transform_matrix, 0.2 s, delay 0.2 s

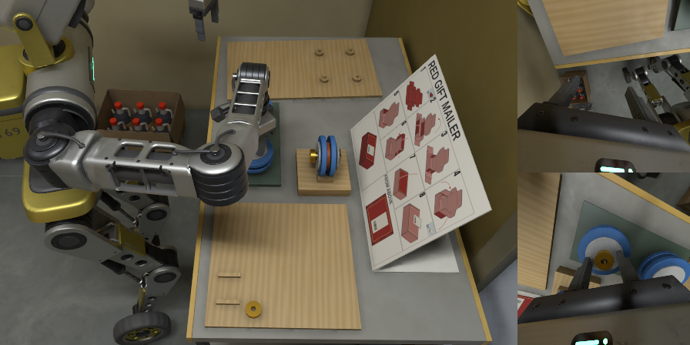R 431 -100 91, 0 0 -100, -35 94 0, 44. L 400 322 141, 0 0 -100, -58 -82 0, 83. Base. Camera 269 -777 909, 15 58 -80, 97 -25 0
right matrix: -0.936 -0.351 -0.002 0.431 -0.351 0.936 0.003 -0.100 0.001 0.004 -1.000 0.091; gripper: 0.044
left matrix: 0.817 -0.577 -0.002 0.400 -0.577 -0.817 -0.002 0.322 0.000 0.003 -1.000 0.141; gripper: 0.083
base: 0.000 0.000 0.000

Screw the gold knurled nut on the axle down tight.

right matrix: -0.936 -0.351 -0.002 0.432 -0.351 0.936 0.003 -0.099 0.001 0.004 -1.000 0.091; gripper: 0.026
